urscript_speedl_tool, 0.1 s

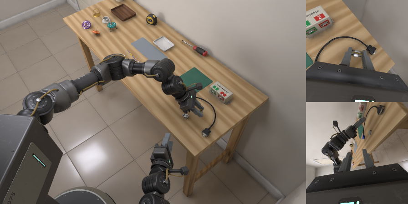R 10 886 483, 24 26 94, 19 93 -31, 34. L 164 974 677, 62 77 -14, -21 0 -98, 30. Camera 1049, -5 79 61, 100 6 0

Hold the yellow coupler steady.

speedl(in_tool([0.000, 0.000, 0.000, 0.00, 0.00, 0.00]), a=5) # right
rq_move(176) # right
speedl(in_tool([0.007, 0.044, -0.051, -0.46, 0.22, 0.51]), a=5) # left
rq_move(252) # left
